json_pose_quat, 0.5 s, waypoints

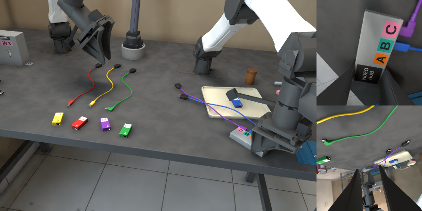R 310 15 115, 5 71 -70, -99 14 7, 30. L 452 484 14, 4 4 -100, -83 55 -1, 39. Camera 983 344 445, -81 -18 -56, -25 97 4
{"right": {"position": [0.310, 0.015, 0.115], "rotation": [0.269, -0.593, 0.706, 0.278], "gripper": 0.030}, "left": {"position": [0.452, 0.484, 0.014], "rotation": [0.026, -0.473, 0.880, 0.010], "gripper": 0.039}}

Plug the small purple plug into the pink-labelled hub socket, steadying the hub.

{"right": {"rotation": [0.270, -0.594, 0.705, 0.278]}, "left": {"position": [0.454, 0.485, 0.012], "rotation": [0.028, -0.472, 0.881, 0.010], "gripper": 0.054}}
